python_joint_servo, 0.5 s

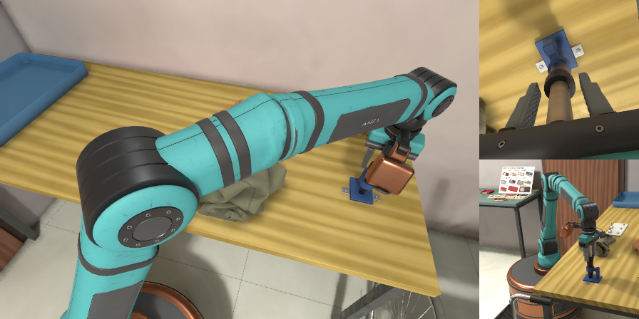R joints 56 21 78 0 81 144, 510 -674 127, 0 0 -100, -35 -94 0, 52. Base. Camera 39 -353 653, 66 6 -75, 10 -100 1
arm.servo_j([0.983, 0.370, 1.361, -0.002, 1.405, 2.517])
arm.gripper.move(0.052)
base.move(0.000, 0.000, 0.000)

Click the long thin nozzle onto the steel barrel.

arm.servo_j([0.983, 0.367, 1.300, -0.002, 1.471, 2.513])
